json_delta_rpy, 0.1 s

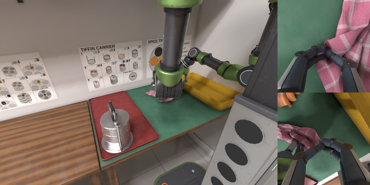R 451 -151 124, 0 0 -100, -64 -77 0, 0, tips 0 -5 141, 12 4 144, -12 3 143. L 488 -15 16, -2 2 -100, 62 -79 -3, 0, tips 0 10 144, 12 -3 143, -12 -1 140. Base. Camera -228 466 570, 80 -33 -50, -40 -92 -4

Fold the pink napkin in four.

{"right": {"position": {"x": -3.1, "y": 1.1, "z": 3.1}}, "left": {"position": {"x": -1.3, "y": 0.8, "z": 7.1}, "rotation": {"roll": -0.3, "pitch": -0.4, "yaw": 0.0}, "grip": 0.40, "thumb": {"thumb_x": 0.0, "thumb_y": 7.7, "thumb_z": 0.0}, "index": {"index_x": 0.0, "index_y": -5.7, "index_z": 0.3}, "middle": {"middle_x": 0.0, "middle_y": -6.5, "middle_z": 0.0}}}
